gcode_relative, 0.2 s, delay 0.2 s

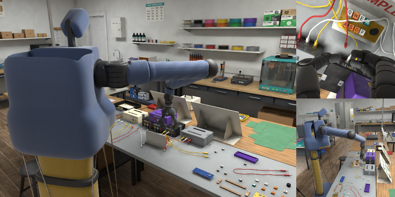R 652 -447 102, 0 0 -100, 12 99 0, 26, tips 0 -25 159, 15 24 160, -15 24 160. Base. Camera -1071 -642 890, 93 19 -30, 20 -98 -1

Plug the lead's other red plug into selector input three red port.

G91 G1 X-10.8 Y1.8 Z-21.0 A0.7 B4.9 C-1.5 S26.2
